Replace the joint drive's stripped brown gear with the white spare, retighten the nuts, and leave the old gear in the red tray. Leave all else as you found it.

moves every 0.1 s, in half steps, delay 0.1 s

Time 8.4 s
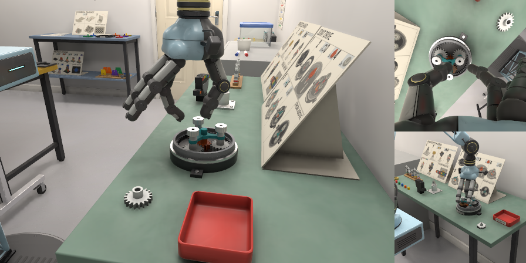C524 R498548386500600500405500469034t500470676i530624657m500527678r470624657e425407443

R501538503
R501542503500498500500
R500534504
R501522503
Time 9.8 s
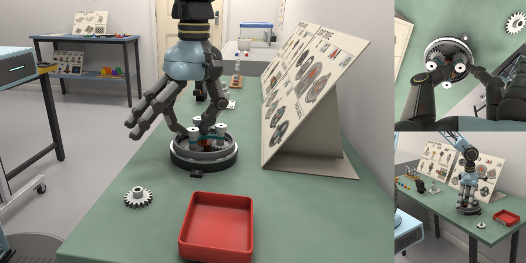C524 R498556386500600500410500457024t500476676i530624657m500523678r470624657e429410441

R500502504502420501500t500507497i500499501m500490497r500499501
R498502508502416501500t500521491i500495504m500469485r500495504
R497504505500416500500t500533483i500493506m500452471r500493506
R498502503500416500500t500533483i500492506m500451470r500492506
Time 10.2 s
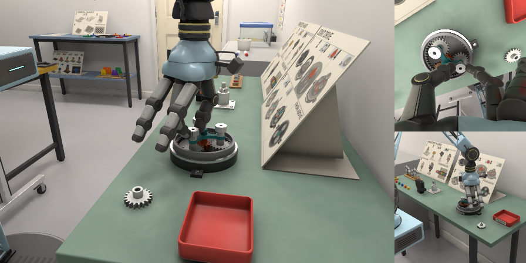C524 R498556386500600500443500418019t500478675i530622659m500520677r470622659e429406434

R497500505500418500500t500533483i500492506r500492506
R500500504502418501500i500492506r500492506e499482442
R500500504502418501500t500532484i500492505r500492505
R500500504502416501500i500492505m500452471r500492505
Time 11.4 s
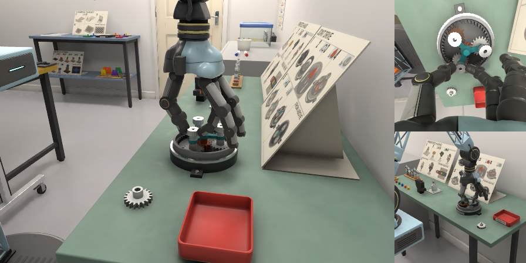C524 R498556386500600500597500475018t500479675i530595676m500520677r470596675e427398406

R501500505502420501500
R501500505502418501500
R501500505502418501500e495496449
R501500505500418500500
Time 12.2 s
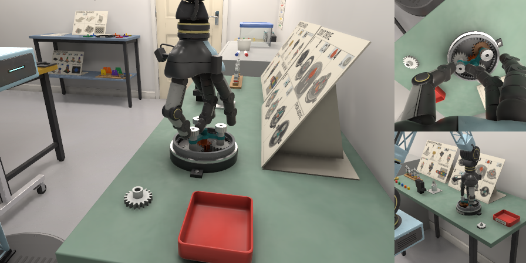C524 R497556386500600500558500582018t500479675i530595676m500520677r470595676e427398391

R503500506500418500500m500456474
R503500506500418500500
R503498506502418501500
R502498508502418501500
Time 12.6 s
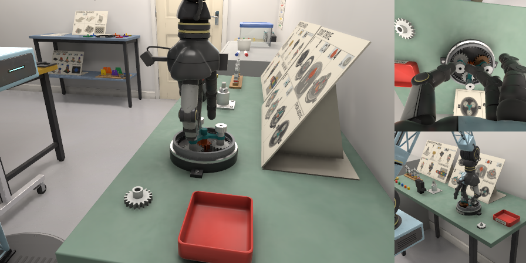C524 R498556386500600500508500600018t500478675i530594676m500519677r470595676e426398386

R502500508501418498500m500457475
R502498508501418498500e492500451
R502498508500418500500
R502498508500418500500
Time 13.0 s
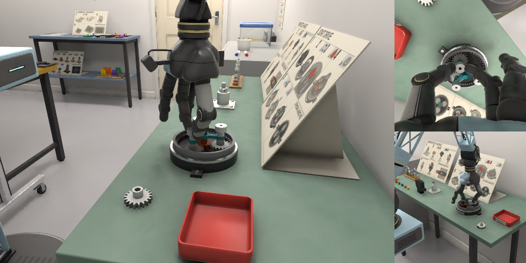C524 R497556385500600500450500586018t500478675i530594676m500519677r470595676e426399378

R502498508501418498500
R502498508503424499500
R502498508502452501500
hold
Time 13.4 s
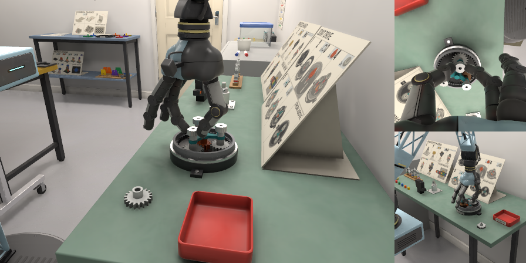C524 R497557385499600500410499544018t500478675i530594676m500519677r470595676e426400369

R502498508t500530486m500458475
hold
Rt500523490m500467483
Rt500508498m500488496
R502496508500504500500t500499500m500500501
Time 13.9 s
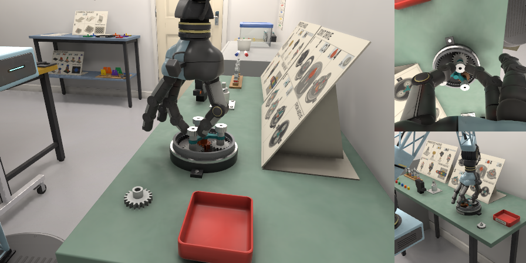C524 R498557385499600500410499543018t500478675i530594676m500520677r470595676e426400369

R502496508500506500500m500501500
R501496505500512500500t500500499
R499496502500540500500t500500499m500500499
R499496502500568500500t500498499m500502499
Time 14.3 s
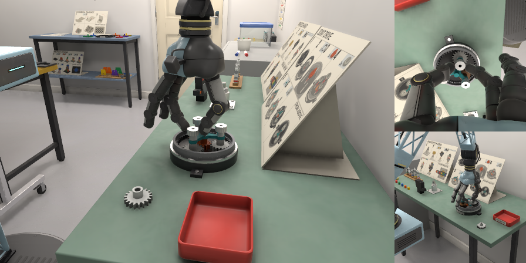C524 R498555386499600500413499549023t500476676i530594676m500522678r470595676e426400370

R500500504500580500500t500496500m500503500
R499502502499582502500m500503500
R499502502499582502500t500498500
R499502502497582501500i500506497r500505497
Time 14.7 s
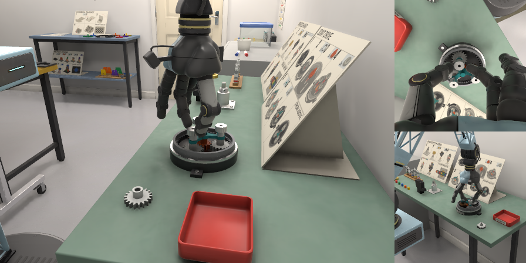C524 R498555386500600501455499589028t500473675i530594676m500524677r470595676e425398377

R499504502497582501500t500499500i500516491m500501500r500516491
R501504503500582500500i500517491m500501500r500517491
R501502503500582500500i500516490r500521487
R499502502499582502500i500514490m500501501r500516489
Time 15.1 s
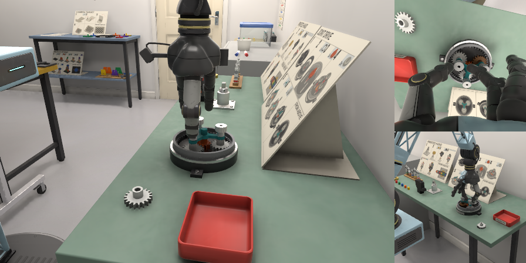C524 R498555386500600501522499597030t500472675i530611668m500525678r470612667e425397386

R501502503499580502500t500499501i500513490r500511491
R501502503500580500500r500506495e497498521
R500502500498582499500
R499502502497582501500i500502498r500504496
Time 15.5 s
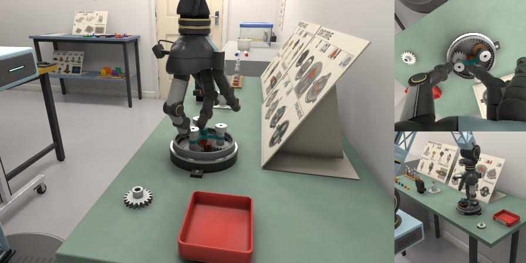C524 R498555386500600501569499573032t500471676i530623658m500526678r470622660e426397392

R499502502499580502500r500502498
R501502503500580500500i500501499r500502498
R500502504500582500500
R500504504499582502500
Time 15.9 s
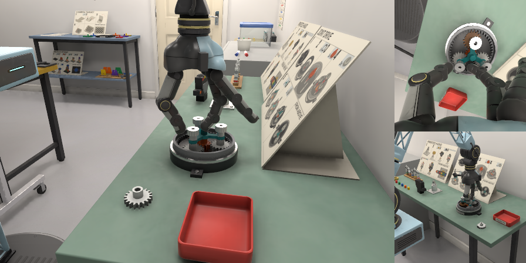C524 R498554386500600501599499513032t500471676i530624657m500526678r470622659e426397401

R499504502497580501500
R499502502497580501500
R501502503498582499500
R501502503500582500500
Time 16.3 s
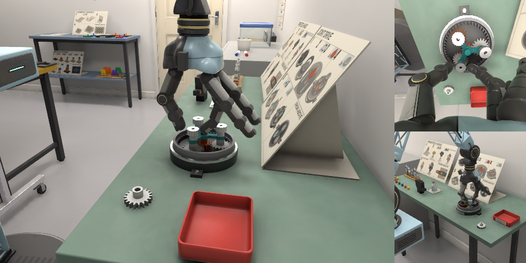C524 R498554386500600500589500454032t500471676i530625657m500526678r470623659e426398409

R501502503500580500500
R501502503498580499500
R501502503497582501500
R499502502499582502500
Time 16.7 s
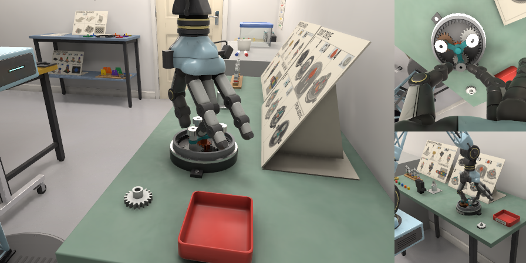C524 R498554386500600500546500411032t500471676i530625657m500526678r470623659e426399416

R499502502500580500500
R501502503498580499500
R501502503497582501500
R501504503497582501500e509514528
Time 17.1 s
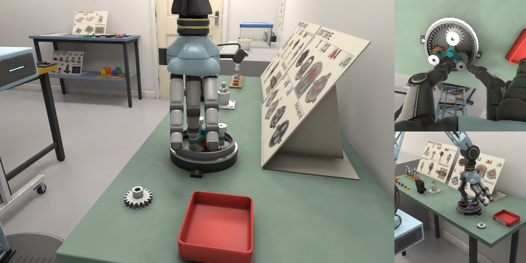C524 R498554386500600500487500401032t500471676i530625657m500526678r470623659e427402424

R500504500498580499500
R499502502500580500500
R499502502499582502500
R502504501497582501500
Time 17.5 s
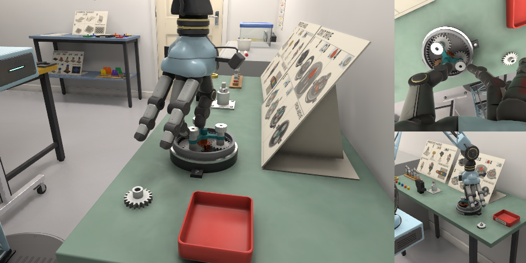C524 R498554386500600500433500426032t500471676i530625657m500526678r470623659e428406434

R501508503497580501500
R501512503498574499500
R500512500500548500500
hold
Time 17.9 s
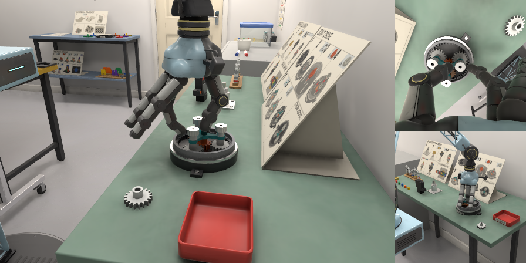C524 R498556386500600500405500468031t500471676i530625657m500526678r470623659e429410441

hold
R501502503
hold
hold
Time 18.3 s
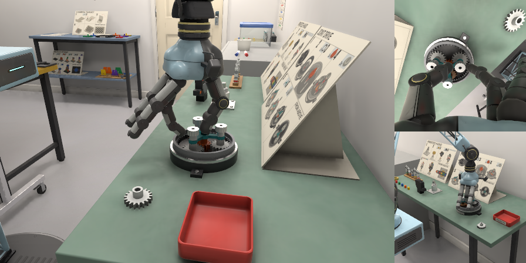C524 R498556386500600500405500469031t500471676i530625657m500526678r470623659e429410441

R499502502t500504500m500496500r500502498
R499502502500498500500t500506500m500494500
R501502503500496500500e506498485
R501502503500488500500t500505499i500499501m500493498r500502498e507496481
R501502503500462500500t500513495i500495505m500479492r500499500
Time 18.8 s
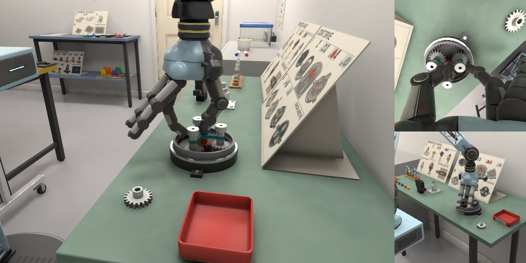C524 R498556386500600500406500466023t500475676i530625657m500522679r470622659e429411441

R499502502500434500500t500521491i500493506m500468485r500495504
R501500503500420500500t500518492i500493506m500470486r500493506
R501500503500418500500t500518493i500492506m500472487r500494505
R501500503500418500500t500517494i500492506m500473489r500495503
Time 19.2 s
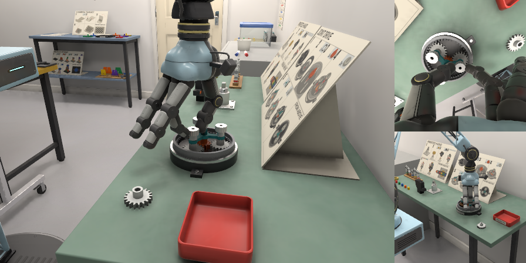C524 R498556386500600500432500427019t500478675i530618663m500520678r470614666e429406433

R501500503500418500500i500492506m500474489r500495503
R502500504502418501500t500516494i500492505
R502500504503418499500t500515494i500492505m500475489r500501499
R501500505503418499500t500514495i500493504m500476490
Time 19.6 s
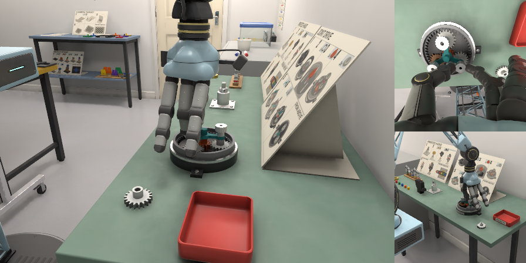C524 R498556386500600499487499401019t500478675i530608670m500520678r470603673e428403424

R501500505500420500500t500513495i500492504m500478491
R501500505500420500500t500512496
R501500505502418501500i500494503m500479492
R501500505502418501500i500494503
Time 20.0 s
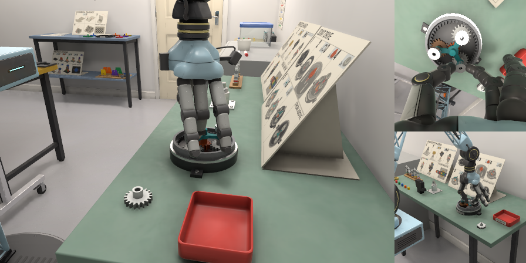C524 R498556386500600499545499411019t500478675i530600674m500521678r470602674e427400416

R501500505503418499500t500511496e498490443
R501500505503418499500
R501500505502418501500m500480492
R501500505502418501500t500510496
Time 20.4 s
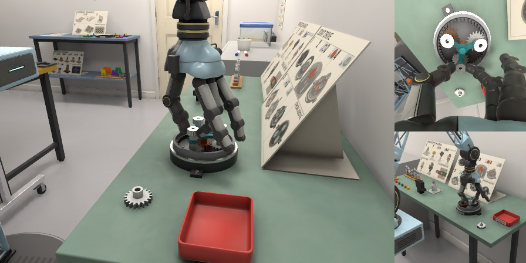C524 R498556386501600500584499446019t500478676i530595676m500521678r470602674e427399410

R501500505502420501500m500481493
R501500505502420501500
R500500507500418500500t500512496m500480492
R500500507500418500500
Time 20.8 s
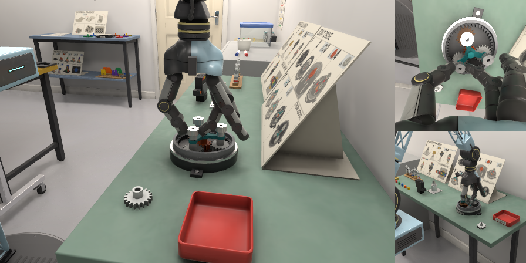C524 R498556386500600500600500504019t500477676i530595676m500520678r470602674e427398402

R500500507502418501500
R500500504502418501500
R500500504502418501500
R499500506500418500500t500512495m500483493
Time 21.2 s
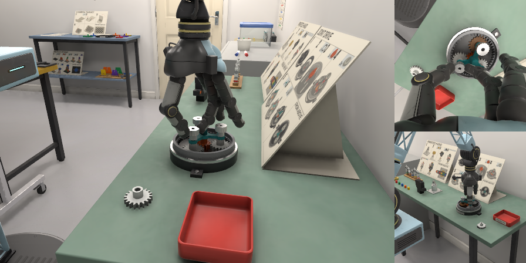C524 R498556386500600500575500567019t500476676i530595676m500519678r470602674e427397392

R500500504500420500500t500512496m500484494
R500500504500420500500t500511496m500485495
R501500505502418501500t500512496
R501500505502418501500
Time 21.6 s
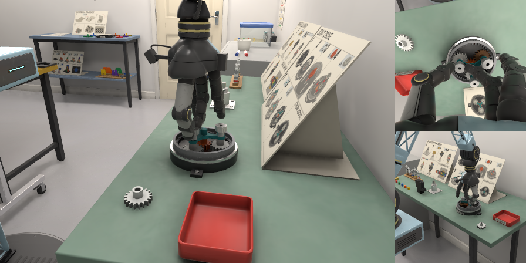C524 R498556386500600500523500597020t500476676i530595676m500519678r470602674e426398385

R500500504500418500500t500511496m500487495e493500452
R501500505501418498500t500510497m500489496
R501500505500418500500t500509497m500491496
R502500504500418500500t500508497m500493497
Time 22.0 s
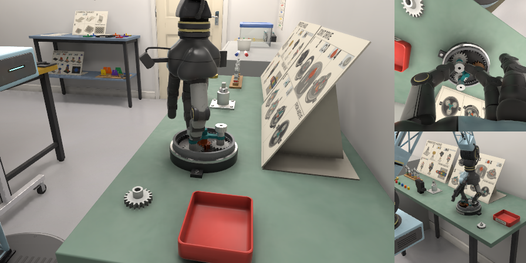C524 R498556386500600500463500593020t500475676i530595676m500519678r470602674e426398378

R502500504500420500500m500493497
R501500505501420498500t500509497m500491497
R501500505502424501500t500511496i500500499m500486494
R501500505500452500500t500513495m500481492
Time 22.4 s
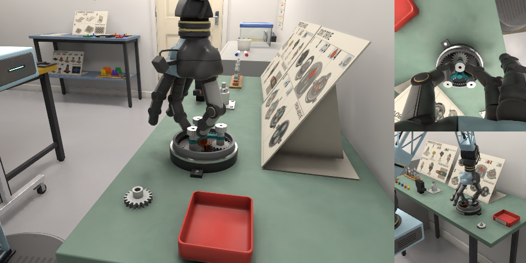C524 R498556386500600500417500556020t500476676i530595677m500520678r470602674e426400370

R502502504500482500500t500514495
R500500504i500501500m500480492
Rt500514495m500479492
Rt500510496m500484494r500505497
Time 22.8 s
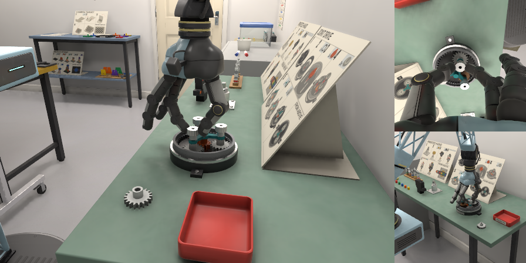C524 R498556386500600500409500542019t500477676i530595676m500520678r470602674e426400369

R501500505500504500500t500503499i500499500m500495498r500502499
Rt500499500m500501500r500501500
R500498504500506500500r500499501
R501496503500514500500t500499500
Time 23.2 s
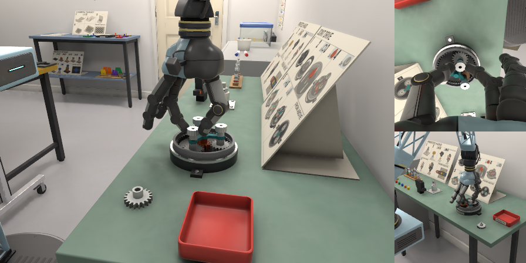C524 R498556386500600500410500544022t500476676i530594676m500522678r470603673e426400369

R499496502500540500500t500499500m500501500
R499498502500566500500t500497500i500506497m500504500r500504498
R499500502500580500500t500496500m500505500
R499502502499582502500i500512494r500510494
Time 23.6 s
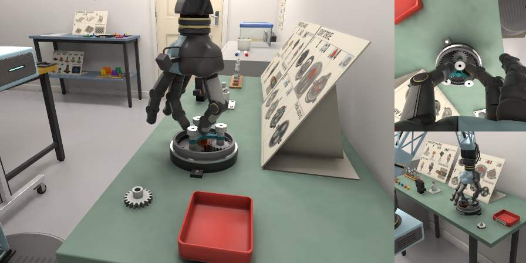C524 R498554386500600500430500572026t500474676i530597675m500524678r470603673e425398374

R499504502499582502500i500513493m500502500r500512492
R501504503499582502500i500514492r500511492
R501502503499582502500i500513491r500506495
R501502503500582500500i500512492r500505496e494494522
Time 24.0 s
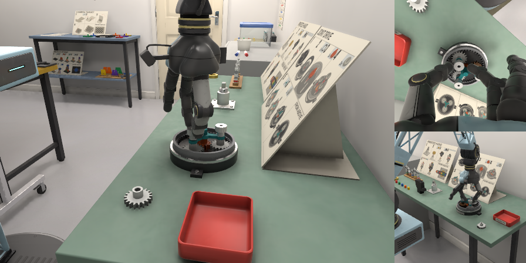C524 R498555386500600500477499597032t500472676i530610668m500527678r470613667e425398380

R499502502498580499500i500510493r500505496
R499502502497580501500i500507495r500507495
R499502502499582502500r500505496
R501504503500582500500r500505495
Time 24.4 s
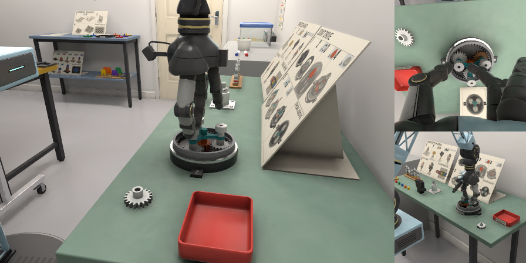C524 R498554386500600500544500590032t500471676i530623658m500527678r470618663e425397390

R501502503500580500500i500501499r500506495
R499502502499580502500
R499502502497582501500
R499504502497582501500
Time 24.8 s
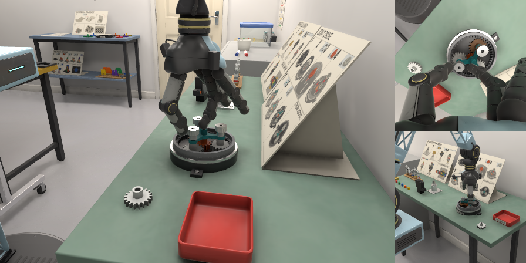C524 R498554386500600501587500549032t500471676i530624657m500527678r470624657e426397397

R501502503500580500500
R502502501500580500500
R499502502497582501500
R500502504497582501500
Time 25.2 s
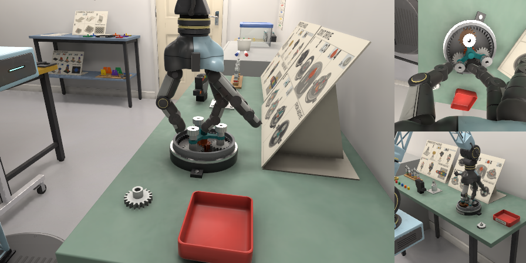C524 R498554386500600501600500490032t500471676i530624657m500527678r470624657e426397404

R501502503500580500500
R500504500500580500500
R500504500497582501500
R501502503497582501500
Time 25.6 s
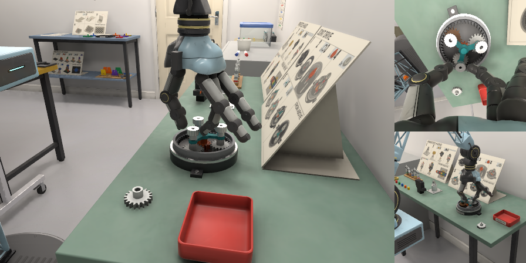C524 R498555386500600501576500435032t500471676i530624657m500527678r470624657e426398411

R501500503498580499500
R499502502498580499500
R498504503500582500500
R501504503499582502500e508512526
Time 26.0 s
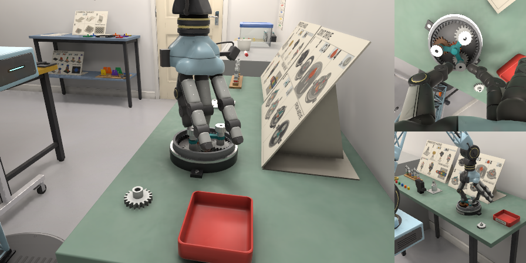C524 R498554386501600500532500405032t500471676i530624657m500527678r470624657e426400417

R502502501497580501500
R501502503498580499500
R499502502498582499500
R500502500500582500500
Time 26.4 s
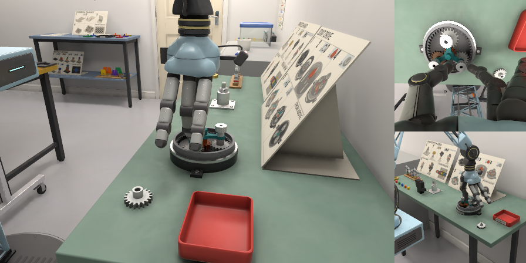C524 R498555386500600500465500406032t500471676i530624657m500527678r470624657e427403428

R501502503499580502500
R501504503497580501500
R501508503497582501500
R499512502498576499500
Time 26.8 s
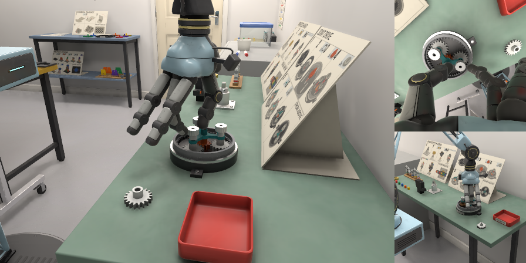C524 R498555386500600500418500443032t500471676i530624657m500527678r470624657e428408438

R500510500500546500500
R499508502499516502500
hold
hold
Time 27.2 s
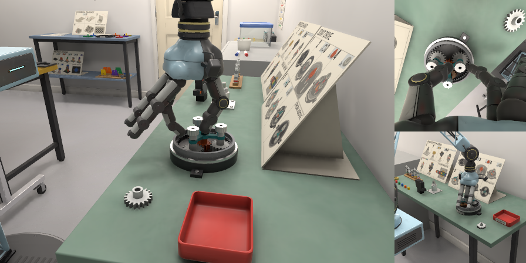C524 R498556386500600500405500469031t500472676i530624657m500527678r470624657e429410441

R501502503500498500500t500501500m500497499
Rt500505500m500494499
R501502503500496500500
R501502503500488500500m500496500
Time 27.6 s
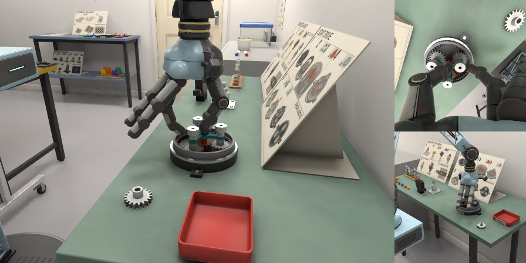C524 R498556386500600500405500468026t500474676i530624657m500523678r470624657e429410440

R500502500500462500500t500506498i500499501m500491497
R500500500500434500500t500519492i500496504m500470487r500497503e503478448
R501500503500420500500t500531484i500493506m500454472r500493506
R500500504500418500500t500534482i500492507m500451469r500490508
